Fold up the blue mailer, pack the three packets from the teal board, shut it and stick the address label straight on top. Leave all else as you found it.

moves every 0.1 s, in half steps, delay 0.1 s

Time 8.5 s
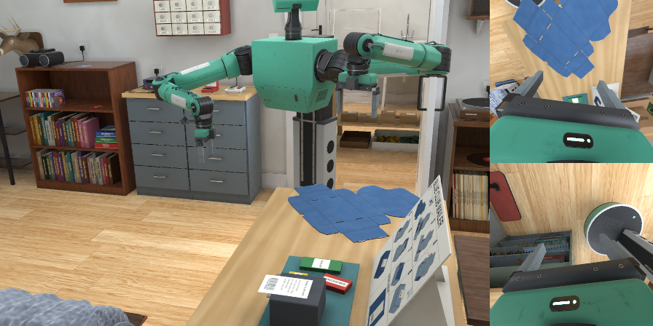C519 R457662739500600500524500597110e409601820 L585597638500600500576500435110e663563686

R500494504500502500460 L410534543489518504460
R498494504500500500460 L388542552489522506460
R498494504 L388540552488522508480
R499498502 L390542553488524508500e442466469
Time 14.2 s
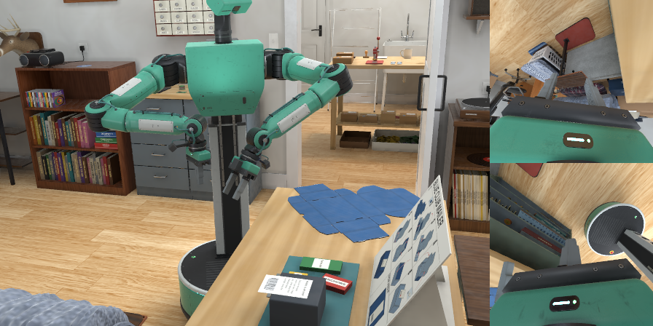C519 R457667677500600500444500583000e365604696 L486665644453582468556500417056e582579707

B531439588
B531439588
B531439589
B531439588
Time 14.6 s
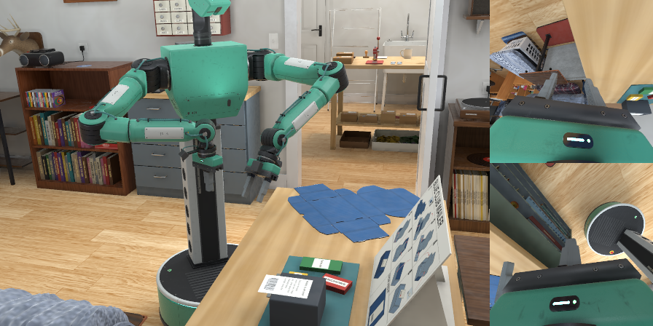C519 R467667660500600500424500566000e374604655 L504665635463582457576500435056e580579722

B531439588
B530440586
B530441585
B529442583
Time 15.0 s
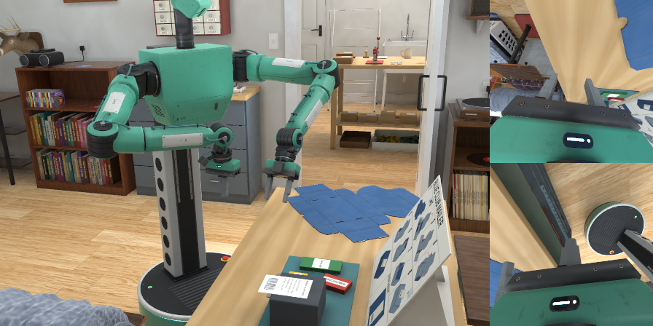C519 R480667648500600500412500547000e387604626 L521665632474582449589500453056e577579732

B529443582
B528444579
B527446576
B525449573
